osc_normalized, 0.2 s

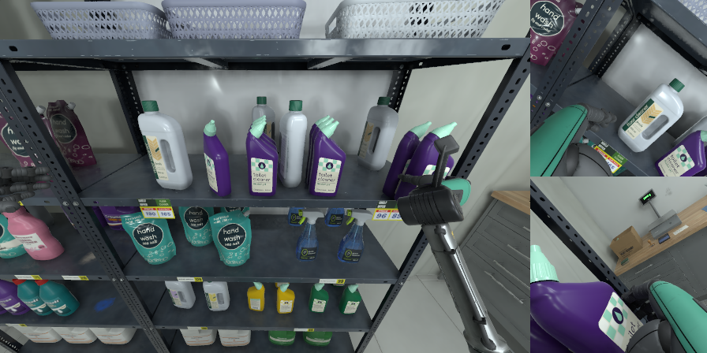R 497 -398 86, 95 -18 -25, -19 -98 0, 78, tips 15 1 124, 20 94 126, 3 94 126, -14 92 122, -27 92 108. L 339 394 149, 55 -79 -27, -82 -57 0, 96, tips 15 17 120, 21 -110 122, 4 -111 122, -12 -112 119, -28 -109 99. Base. Camera 94 1 299, 89 1 -46, 1 -100 0

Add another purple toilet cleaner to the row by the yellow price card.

[0.069, 0.004, -0.001, 0.000, 0.002, -0.035, -0.32, 0.000, 0.000, 0.000, 0.007, -0.005, 0.000, 0.000, 0.000, 0.000, 0.000, 0.000, 0.000, 0.000, 0.000, 0.000, 0.000, 0.000, 0.000, 0.000, 0.000, 0.000, -1.00, 0.000, 0.000, 0.000, 0.000, 0.000, 0.000, 0.000, 0.000, 0.000, 0.000, 0.000, 0.000, 0.000, 0.000, 0.000, 0.000, 0.000, 0.000]
